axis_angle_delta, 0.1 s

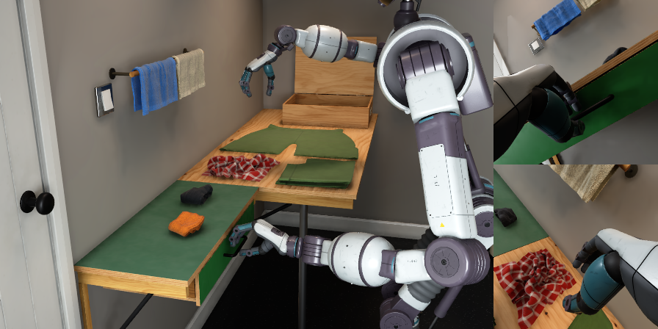R 675 -465 1090, -1 0 -100, 91 42 -1, 60, tips 21 17 153, 30 98 154, 6 98 154. L 567 177 716, 82 -4 -58, -57 4 -82, 20, tips 21 -38 153, 30 -78 154, 6 -79 154. Base. Camera 105 1658 1491, 27 -91 -31, -96 -28 -2

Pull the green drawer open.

right position: 0.0 0.0 0.0; gripper: 6.0; thumb: 0.0 0.0 0.0; index: 0.0 0.0 0.0; middle: 0.0 0.0 0.0
left position: 0.3 -0.1 -0.3; rotation: 0.19 0.97 -0.16 0.1; gripper: 2.4; thumb: -0.1 0.3 0.1; index: 0.0 -0.2 0.0; middle: 0.0 -0.1 0.0
base: 0.0 0.0 0.0
